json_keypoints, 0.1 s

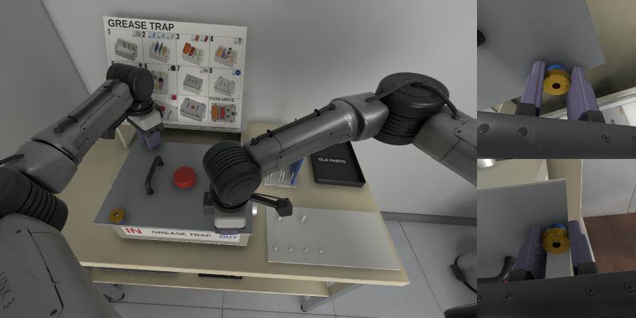R 334 184 178, 0 0 -100, -99 13 0, 28. L 613 371 178, 0 0 -100, 78 63 0, 27. Base. Camera 129 223 615, 65 -15 -75, -17 -98 6
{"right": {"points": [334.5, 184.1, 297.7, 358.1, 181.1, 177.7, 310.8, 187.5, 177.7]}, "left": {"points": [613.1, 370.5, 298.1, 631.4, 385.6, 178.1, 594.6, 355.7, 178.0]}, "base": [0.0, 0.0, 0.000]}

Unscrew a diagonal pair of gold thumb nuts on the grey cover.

{"right": {"points": [334.5, 184.0, 297.6, 365.9, 183.5, 177.6, 303.1, 185.0, 177.7]}, "left": {"points": [613.3, 370.6, 298.0, 635.0, 392.9, 178.0, 591.3, 348.4, 178.0]}, "base": [-0.2, 0.1, 0.000]}
